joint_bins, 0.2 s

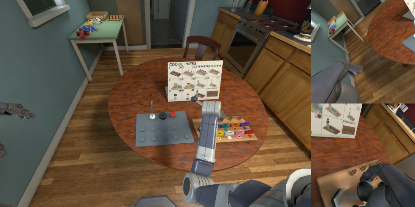R joints -20 24 37 95 -36 -81 32, 503 -351 881, 1 -2 -100, 57 -82 2, 52, tips 15 13 125, 23 80 125, 6 81 125, -10 40 66, -21 39 59. L joints 96 77 -40 122 91 -104 19, 322 370 1163, 0 0 -100, -100 0 0, 96, tips 15 12 123, 21 -106 124, 4 -106 125, -13 -107 122, -28 -104 102. Torso joints 611. Base. Camera 112 -5 1472, 68 -6 -73, -8 -100 0

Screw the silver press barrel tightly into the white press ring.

151 118 129 140 198 139 31 138 128 128 128 128 128 128 128 128 128 128 128 128 128 128 128 128 128 128 128 128 128 128 255 128 128 128 128 128 128 128 128 128 128 128 128 128 128 128 128 128 128 128
